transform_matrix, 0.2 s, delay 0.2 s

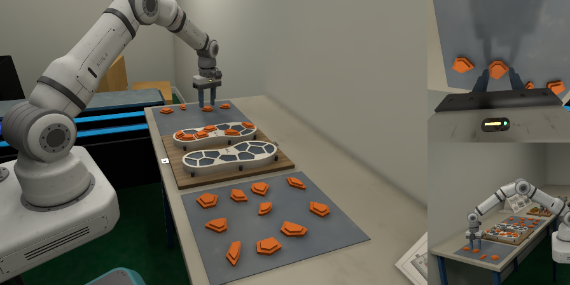R 679 220 20, 0 0 -100, -100 6 0, 44. Base. Camera 27 -656 456, 54 68 -50, 79 -61 2
matrix: -0.061 -0.998 0.001 0.679 -0.998 0.061 0.004 0.220 -0.004 -0.001 -1.000 0.020; gripper: 0.044
base: 0.000 0.000 0.000

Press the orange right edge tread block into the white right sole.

matrix: -0.061 -0.998 0.001 0.680 -0.998 0.061 0.004 0.220 -0.004 -0.001 -1.000 0.010; gripper: 0.028
base: 0.000 0.000 -0.001
